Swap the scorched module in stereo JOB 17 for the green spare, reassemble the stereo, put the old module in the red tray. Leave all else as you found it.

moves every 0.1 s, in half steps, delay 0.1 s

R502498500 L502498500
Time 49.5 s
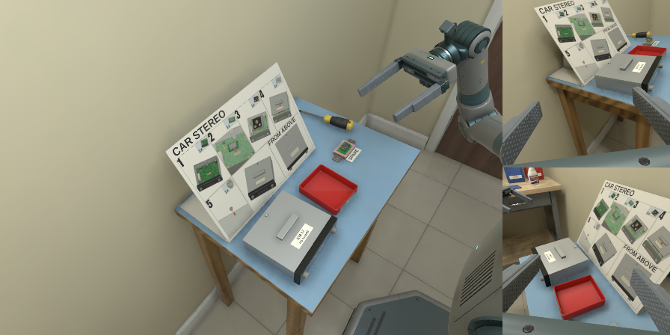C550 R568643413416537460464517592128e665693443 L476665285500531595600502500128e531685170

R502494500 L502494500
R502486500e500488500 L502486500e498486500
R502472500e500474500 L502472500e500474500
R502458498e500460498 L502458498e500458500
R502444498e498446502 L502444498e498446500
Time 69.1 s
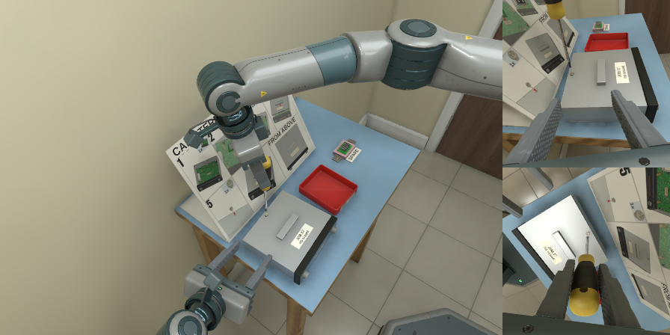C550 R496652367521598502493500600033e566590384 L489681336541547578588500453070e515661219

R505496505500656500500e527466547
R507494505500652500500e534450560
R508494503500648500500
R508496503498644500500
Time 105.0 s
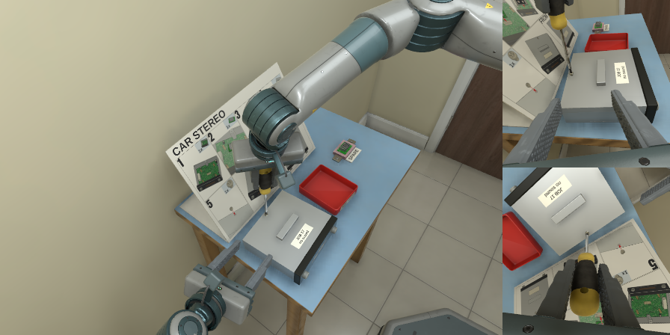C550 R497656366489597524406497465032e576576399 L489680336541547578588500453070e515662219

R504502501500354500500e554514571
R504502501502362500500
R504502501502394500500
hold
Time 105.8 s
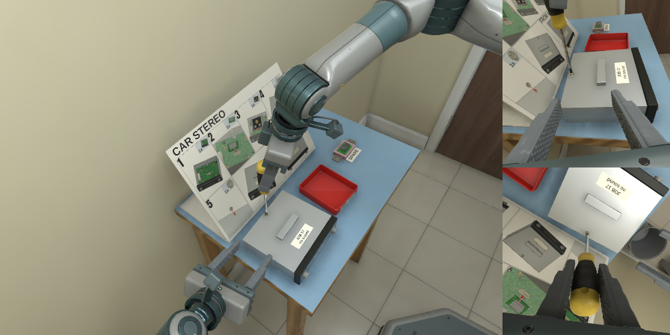C550 R497656366474597505475498403032e585579410 L489680336541547578588500453070e515661219

R504484501
R506466501496502501500
R527448502482512504500
R553442505467526507500
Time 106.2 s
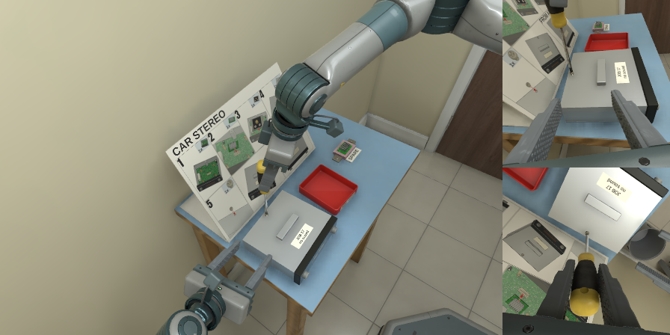C550 R498654366474597504475497403032e586577412 L489681336541547578588500453070e515661219

R586462508445542510500
R609486511428552508500
R623512513418558503500e665584617
R629526517413560498500e680598607
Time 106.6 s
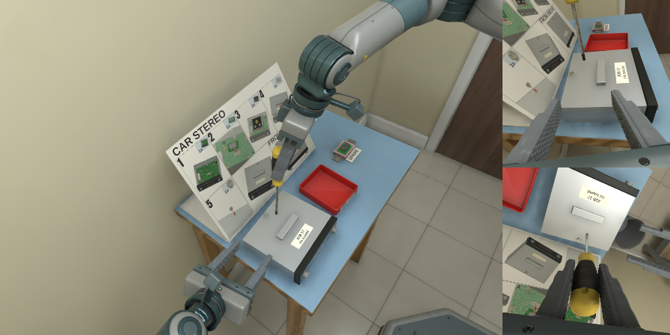C550 R510649368468593483456469416032e606583429 L489680336541547578588500453070e515661219

R631536516410560490500e683606586
R632544518409560484500
R632552520410558476500
R631558524411554470500
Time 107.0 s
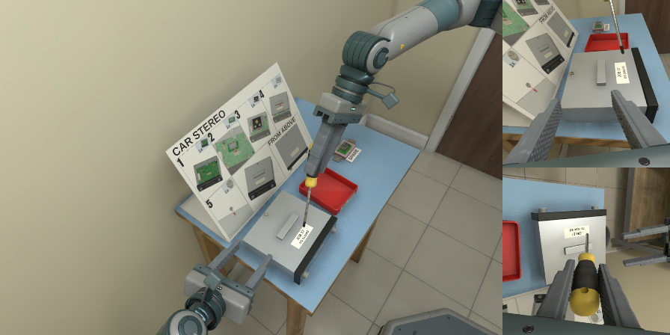C550 R530655371462579452432441457032e636600442 L489681336541547578588500453070e515661218

R629566529414552463500
R626570533418550459500
R622574538419548455500
R619576544423550452500
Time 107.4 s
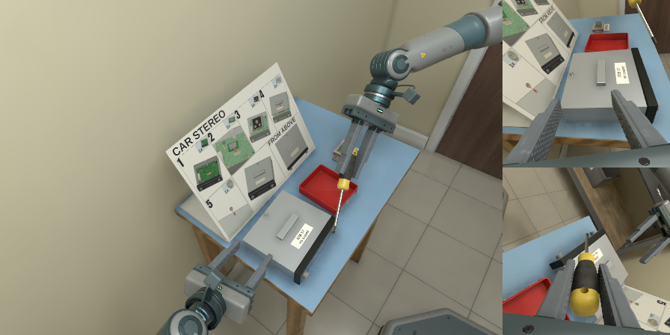C550 R550665375459559431415448506032e662614443 L489680337541547578588500453070e515661219

R612580551425552454500e630548478
R605584556430556457500e622536475
R589596556439556466500
R568610553452550474500
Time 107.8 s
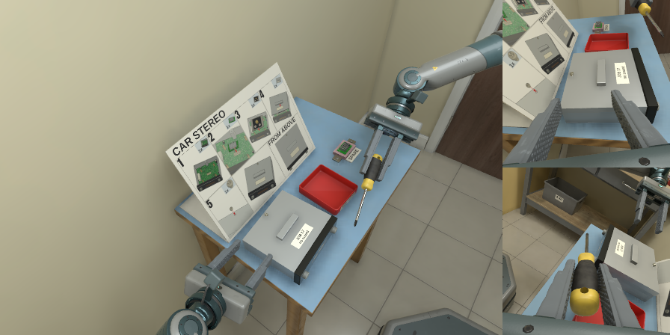C550 R567678384451540423413481546032e682621440 L489680337541547578588500453070e515662219

R546610538467536482500
R525602523483522490500
R511578509
R504554501498506498500
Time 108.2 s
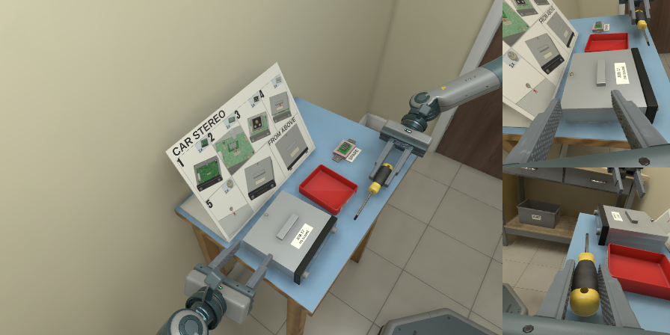C550 R574695390440532427423499564032e687629436 L489680337541547578588500453070e515662219

R502528498
hold
R502502498
hold
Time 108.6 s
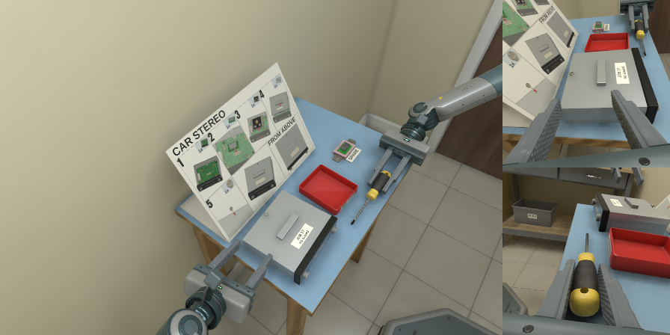C550 R575700390438532428424500565032e687631435 L489680337541547578588500453070e515662219

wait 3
R500496498
R497496496
hold
R500498498
hold
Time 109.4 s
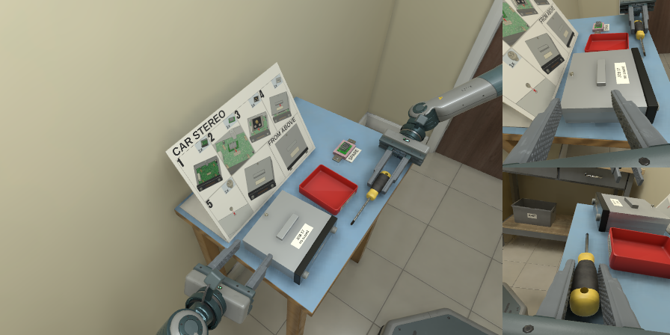C550 R574700390438532428424500565032e687631435 L489680337541547578588500453070e515662219

hold
R502498498500500500524
hold
hold
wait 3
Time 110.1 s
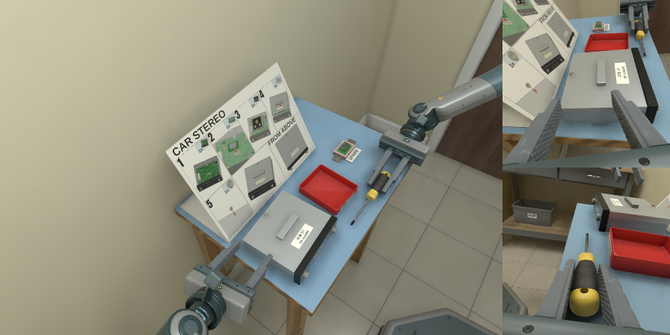C550 R574700390438532428424500565055e687631435 L489680337541547578588500453070e515662219

hold
hold
R498478498502500498500
R496444499505500495500
R488418498514498488500
